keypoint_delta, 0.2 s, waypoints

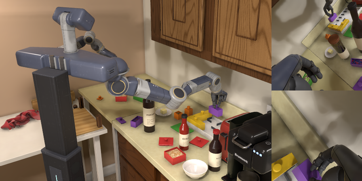R 437 851 1726, -3 100 0, 61 2 79, 10, tips 15 34 124, 24 60 125, 6 59 125, -10 43 56, -22 42 51. L -178 646 1860, -1 100 0, -98 -1 -19, 22, tips 15 -28 125, 24 -66 125, 7 -65 126, -10 -40 66, -22 -39 60. Base. Camera 971, -2 39 92, 100 5 0

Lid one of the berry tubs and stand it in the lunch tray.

R497501500505501509493500495t501510497i498496499m501497499r500500500l500500500 L500500500500500500500500500t500500500i500500500r500499499l500500500 B500500500
